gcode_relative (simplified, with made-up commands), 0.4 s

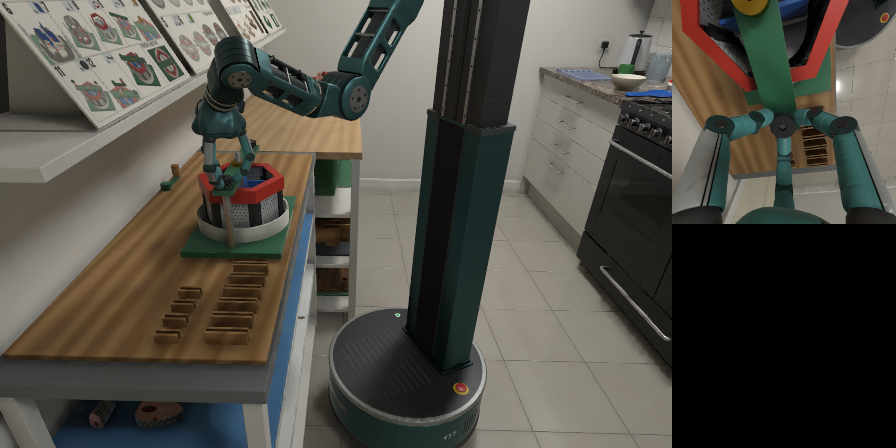R 545 80 195, 1 -6 -100, -39 92 -6, 29, tips 0 -23 152, 19 11 152, -20 11 152. Base. Camera 670 926 527, -35 -81 -47, -92 40 0

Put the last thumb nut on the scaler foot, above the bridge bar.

G91 G1 X0.1 Y0.5 Z-0.4 A0.6 B0.3 C6.9 S58.6
M100 (thumb) 0.0 -16.0 0.2
M100 (index) 15.3 8.3 0.1
M100 (middle) -15.3 8.3 0.0
